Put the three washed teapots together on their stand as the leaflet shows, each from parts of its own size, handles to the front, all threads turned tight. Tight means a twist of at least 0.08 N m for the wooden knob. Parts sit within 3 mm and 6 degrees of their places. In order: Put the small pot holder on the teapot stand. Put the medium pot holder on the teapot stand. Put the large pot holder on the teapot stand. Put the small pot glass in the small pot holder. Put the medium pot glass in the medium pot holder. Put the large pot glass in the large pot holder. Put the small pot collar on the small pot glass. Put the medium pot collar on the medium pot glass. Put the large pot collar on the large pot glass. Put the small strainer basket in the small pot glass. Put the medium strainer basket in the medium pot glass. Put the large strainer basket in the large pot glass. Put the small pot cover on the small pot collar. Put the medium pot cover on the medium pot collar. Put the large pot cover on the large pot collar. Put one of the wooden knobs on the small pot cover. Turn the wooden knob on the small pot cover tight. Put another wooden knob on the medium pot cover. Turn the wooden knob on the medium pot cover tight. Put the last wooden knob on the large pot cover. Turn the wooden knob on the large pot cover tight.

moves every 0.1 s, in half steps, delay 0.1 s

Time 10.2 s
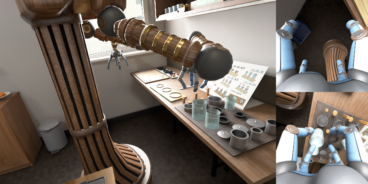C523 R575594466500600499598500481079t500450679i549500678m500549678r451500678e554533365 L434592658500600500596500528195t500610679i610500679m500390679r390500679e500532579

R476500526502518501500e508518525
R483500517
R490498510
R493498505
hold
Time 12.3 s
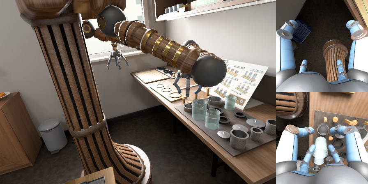C523 R570608472499600500595501468079t500450679i549500678m500549678r451500678e553541369 L433592657500600500596500528195t500610679i610500679m500390679r390500679e500532579

R504554495e487522503
R503536497e493514502
R498520499e496508502
R498510499
R498506499
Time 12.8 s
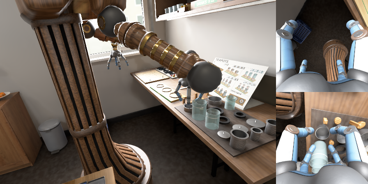C523 R571620471500600500595500468079t500450679i549500678m500549678r451500678e549546369 L433591658500600500596500528195t500610679i610500679m500390679r390500679e500532579

hold
R499500502
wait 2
R498498499
hold
R498502499
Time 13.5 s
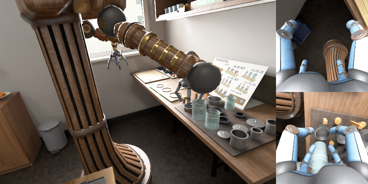C523 R572621471500600500595500468079t500450679i549500678m500549678r451500678e549547369 L433592658500600500596500528195t500610679i610500679m500390679r390500679e500532579

R498520499
R498540499
R499546502
R497542500
R498530499e498508506
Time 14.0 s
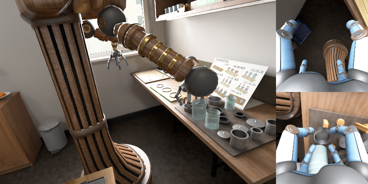C523 R572630471500600500595500468079t500450679i549500678m500549678r451500678e547550370 L433592657500600500596500528195t500610679i610500679m500390679r390500679e500532579

R498520499t500503500i498500500m500498500r502500500
R497510500t500508500i493500500m500493500r507500500
R497506500t500512500i489500500m500489500r511500500
Rt500510500i489500500m500489500r511500500
Rt500503499i496500499m500496499r504500499
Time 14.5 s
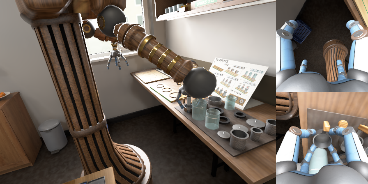C523 R572634471500600500595500468062t500460679i542500679m500542679r459500679e546551371 L433592657500600500596500528195t500610679i610500679m500390679r390500679e500532579

Rt500507496i489500495m500489495r510500495
Rt500513493i481500491m500481491r518500491
Rt500514494i480500491m500480491r518500492
Ri481500492
R497494503m501481492 L493500499
R494474513501498498500 L471500497500496500500
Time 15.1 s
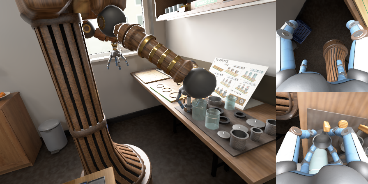C523 R572634471500600500595500468059t500461678i540500678m500540678r461500677e546552371 L433592658500600500596500528195t500610679i610500679m500390679r390500679e500532579

R490456531501494498500 L444500493500490500500
R482454560500484500500e544488550 L421500489500484500500
R474466585500474500500e556488577 L406502485500480500500
R473476595498470499500e555492590 L403502482500476500500
R473482595500466500500e549494595 L403500482500474500500
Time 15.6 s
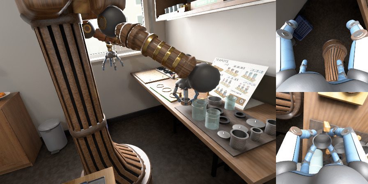C523 R568626484501600500598500480059t500461678i540500678m500540678r461500677e554549380 L417592655500600500592500539195t500610679i610500679m500390679r390500679e494533588

R473488592500466500500e541494591 L403498482500476500500
R474490588501466498500e535490589 L410498483500480500500
R475492583503464500500e529490587 L431500487499486502500
R478492580502464501500e526488584 L451500490499490502500
R480492577502466501500e522488583 L470498493
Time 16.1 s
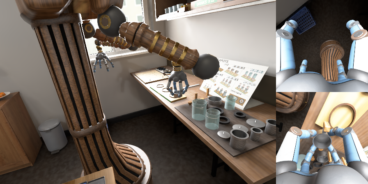C523 R561623509501600500599499513059t500461678i540500678m500540678r461500677e566547405 L393592651501600500583500557195t500610679i610500679m500390679r390500679e483534602

R479494576503466500500e517486579 L484498494502498501500
R480494574503466500500e513486581 L493498496
R478492573501466498500e511486581
R478492573501466498500e506484580
R480492574503464500500e503482578
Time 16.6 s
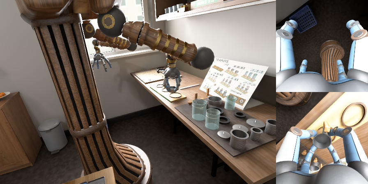C523 R556621532500600500589500545059t500461678i540500678m500540678r461500677e571543429 L388592650500600500581500559195t500610679i610500679m500390679r390500679e480535604

R480494574502466501500e500482578
R477494575502466501500e496484580
R479492576503466500500e492484582
R477492577503466500500e488482584
R476494582501466498500e481484586
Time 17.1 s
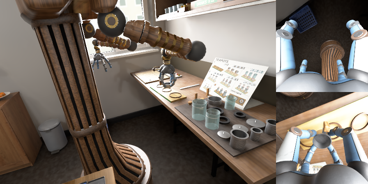C523 R550620554500600500569500573059t500461678i540500678m500540678r461500677e570537452 L388592650500600500581500559195t500610679i610500679m500390679r390500679e480535604

R477494585501466498500e476484589
R476496589503466500500e470482592
R473500592503466500500e462482596
R472506594503468500500
R476512589503472500500
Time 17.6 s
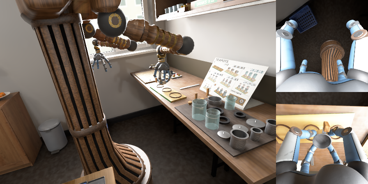C523 R543620579500600500541500591059t500461678i540500678m500540678r461500677e563532477 L388592650500600500581500559195t500610679i610500679m500390679r390500679e480535604

R483522561501482498500
R490528534i481499492m502481492r517501493
R497524513504498498500
R500516500
R499510494
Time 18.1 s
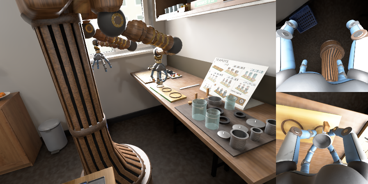C523 R539626594500600500527500596059t500461678i540500678m500540678r461500677e552533493 L388592650500600500581500559195t500610679i610500679m500390679r390500679e480534604

R498504496
R500500497
R500500497
hold
hold
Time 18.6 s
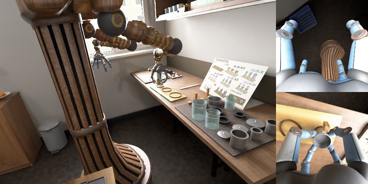C523 R539628594500600501527499596059t500461678i540500678m500540678r461500677e552534492 L388592650500600500581500559195t500610679i610500679m500390679r390500679e480534604

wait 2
Rt500513495r516499494
R501496496 L499496494
hold
L501496496
hold
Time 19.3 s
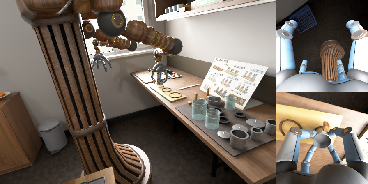C523 R539628594500600501527499596059t500461678i540499678m500539677r461500677e552534492 L388592650500600500581500559195t500610679i610500679m500390679r390500679e480534604

hold
hold
R500502497
R501506496
R501508496e495498509
R501506496
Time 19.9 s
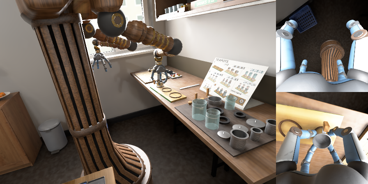C523 R539629594500600501527499596059t500461678i540499678m500539677r461500677e552535492 L388592650500600500581500559195t500610679i610500679m500390679r390500679e480534604

R500506497499500502500
R498508496
R497508497
R500508497
R500506497
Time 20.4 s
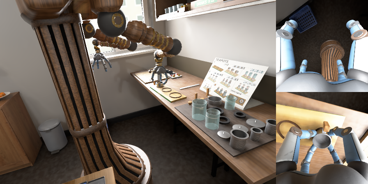C523 R539632594499600500527500596059t500461678i540499678m500539677r461500677e551535493 L388592650500600500581500559195t500610679i610500679m500390679r390500679e480534604

R500504497
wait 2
Rt500510496i485500494m501486495r512500496
Rt500503499i495500499m500495499r504500499
Rt500499500i501500500m500501500r499500500
Rt500499500i501500500m500501500r499500500
Rt500498500i501500500m500501500r499500500
Rt500498500i502500500m500502500r498500500
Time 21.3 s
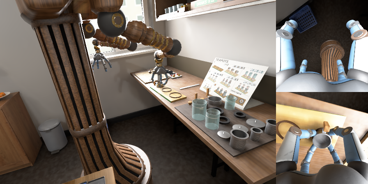C523 R540633594499600500527500596063t500459678i542500678m500542678r459500678e551536493 L388592650500600500581500559195t500610679i610500679m500390679r390500679e480534604

Rt500494500i506500500m500506500r494500500
Rt500493500i507500500m500507500r492500500
hold
R500492497m500503501r496500501
R500466497t500493501i507500501m500507501r493500501
R501436493500502500500r493500501
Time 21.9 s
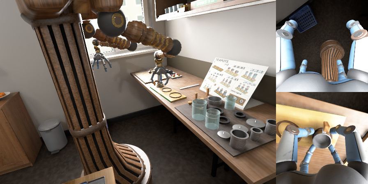C523 R540633594499600500527500596078t500451678i549500678m500549678r451500678e551536493 L388592650500600500581500559195t500610679i610500679m500390679r390500679e480534604

R509416476500514500500t500495500m500505500e532466480
R519414458500526500500e543464463
R531430437500534500500
R537452424499536502500m500501500
R539472421497536500500
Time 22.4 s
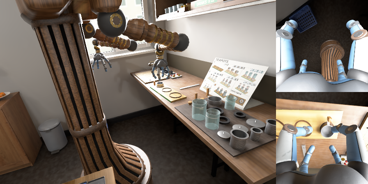C523 R544613585500600501543499590091t500444679i555500679m500555679r445500679e561528482 L388592650500600500581500559195t500610679i610500679m500390679r390500679e480535604

R539484421497538500500e529506433
R537492424499538502500e526504434
R534498427499536502500
R533502429497536500500
R535504430497536500500
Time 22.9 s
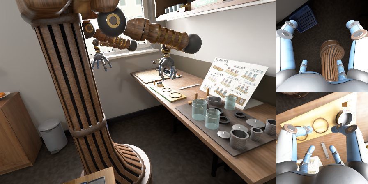C523 R554609565500600501572499570092t500444679i555500679m500556679r444500679e570530461 L388592650500600500581500559195t500610679i610500679m500390679r390500679e480534604

R532504433500536500500e511512439
R531504435500536500500
R532502433499536502500
R531504435499536502500
R532504436498536499500e501512446
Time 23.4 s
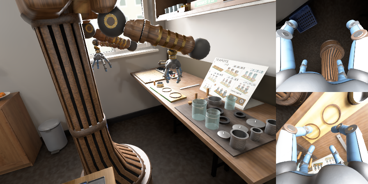C523 R564610546500600500592500540092t500444679i555500679m500556679r444500679e573535442 L388592650500600500581500559195t500610679i610500679m500390679r390500679e480534604

R531504437498536499500e501508446
R529504436500536500500e496512445
R529506433499536502500e493516442
R532504433499536502500e492514444
R532504433500534500500e489514444
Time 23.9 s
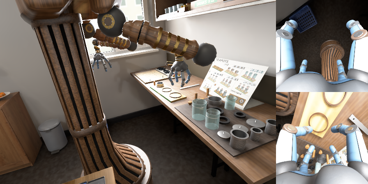C523 R572611529500600500600500505092t500444679i555500679m500556679r444500679e572539424 L388592650500600500581500559195t500610679i610500679m500390679r390500679e480535604

R532504433498534499500e486514444
R533506432498536499500e485514446
R535506430500536500500e483512445
R534506427499536502500e482512443
R537508424499536502500e479512444
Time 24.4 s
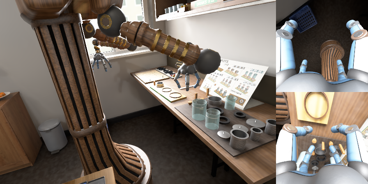C523 R582613510500600500596500471092t500444679i555500679m500556679r444500679e568543406 L388592650500600500581500559195t500610679i610500679m500390679r390500679e480534604

R539510421500536500500e475514443
R542514415498536499500e473512441
R540522414498534499500e471514445
R537532424500528500500e470516455
R530538439500520500500e474516468
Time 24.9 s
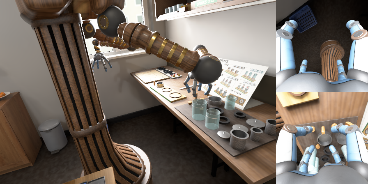C523 R593617488500600500580500440092t500444679i555500679m500556679r444500679e560547389 L389592650500600500581500559195t500610679i610500679m500390679r390500679e480534604

R517536464498510499500e485514487
R502528488e494510501
R497516500
R499508502
R498504499
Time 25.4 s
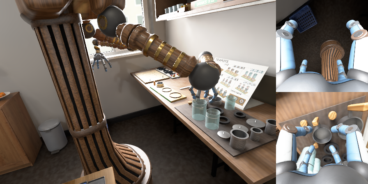C523 R598626479500600500574500432092t500444679i555500679m500556679r444500679e555550384 L389592650500600500581500559195t500610679i610500679m500390679r390500679e480535604

R498502499
hold
hold
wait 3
R497500500
hold
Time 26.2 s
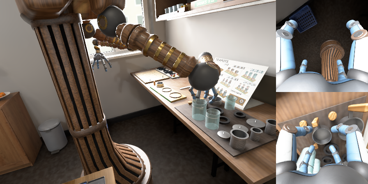C523 R598627479500600500574500432092t500444679i555500679m500556679r444500679e555551384 L389592650500600500581500559195t500610679i610500679m500390679r390500679e480534604

hold
hold
R498510499
R498522499
R497524500
R498520499
